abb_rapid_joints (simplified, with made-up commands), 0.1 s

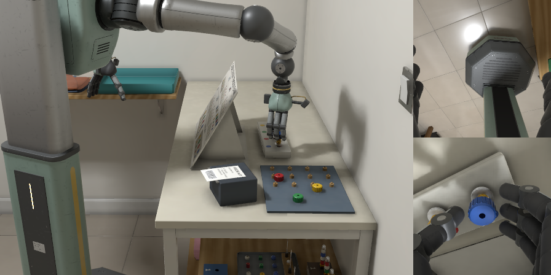R joints 67 81 -87 87 -70 -2 -89, 418 -572 80, 0 0 -100, -100 -8 0, 37, tips 0 -28 145, 23 26 146, 0 27 147, -23 26 146. L joints 95 36 -116 113 -67 -5 -105, 454 171 112, 0 0 -100, 0 -100 0, 126, tips 0 76 145, 23 -74 147, 0 -74 147, -23 -74 147. Torso joints 806. Base. Camera -1171 -1075 721, 83 41 -37, 44 -90 -1
T_ROB_R: MoveAbsJ [66.9,80.9,-86.9,87.0,-70.0,-2.4,-89.2], v10, fine, tool0;
T_ROB_R: g_MoveTo 37.4;
T_ROB_R: Set_thumb [0.0,-28.4,145.0];
T_ROB_R: Set_index [23.0,26.1,146.4];
T_ROB_R: Set_middle [0.0,26.7,147.0];
T_ROB_R: Set_ring [-23.0,25.7,146.1];
T_ROB_L: MoveAbsJ [95.1,36.1,-115.8,112.7,-67.3,-4.8,-105.2], v10, fine, tool0;
T_ROB_L: g_MoveTo 126.1;
T_ROB_L: Set_thumb [0.0,75.7,144.9];
T_ROB_L: Set_index [23.0,-74.1,146.5];
T_ROB_L: Set_middle [0.0,-74.1,146.5];
T_ROB_L: Set_ring [-23.0,-74.1,146.5];
Set_torso [806.5];
Set_base [0.0,0.0,0.0];

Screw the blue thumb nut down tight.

T_ROB_R: MoveAbsJ [67.3,80.6,-87.3,86.7,-70.2,-2.4,-118.2], v20, fine, tool0;
T_ROB_R: g_MoveTo 34.9;
T_ROB_R: Set_thumb [0.0,-26.4,145.0];
T_ROB_R: Set_index [23.0,25.7,146.4];
T_ROB_R: Set_middle [0.0,24.7,147.0];
T_ROB_R: Set_ring [-23.0,24.7,147.1];
Set_base [-0.1,-0.1,0.0];
